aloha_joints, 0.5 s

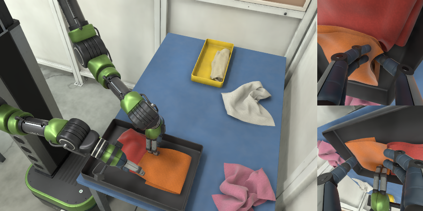R joints -2 -10 110 0 -34 -160, 563 -171 109, 46 24 -86, -88 23 -41, 50, tips 0 -34 145, 12 33 147, -12 33 147. L joints -30 27 62 -29 -98 -59, 584 -30 31, 13 -19 -97, 2 98 -19, 4, tips 0 13 145, 12 -7 147, -12 -9 147. Torso joints 680. Base. Camera 790 -508 892, -25 61 -75, 93 38 0
[-0.532, 0.473, 1.083, -0.504, -1.702, -1.029, 0.03, 0.000, 0.013, 0.145, 0.012, -0.007, 0.147, -0.012, -0.009, 0.147, -0.042, -0.170, 1.927, -0.003, -0.591, -2.791, 0.40, 0.000, -0.034, 0.145, 0.012, 0.033, 0.147, -0.012, 0.033, 0.147, 0.680, 0.000, 0.000, 0.000]

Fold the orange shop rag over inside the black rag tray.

[-0.532, 0.472, 1.080, -0.489, -1.687, -1.021, 0.00, 0.000, 0.007, 0.143, 0.012, 0.002, 0.145, -0.012, -0.001, 0.145, -0.041, -0.170, 1.927, -0.002, -0.591, -2.791, 0.40, 0.000, -0.034, 0.145, 0.012, 0.033, 0.147, -0.012, 0.034, 0.147, 0.680, 0.000, 0.000, 0.000]
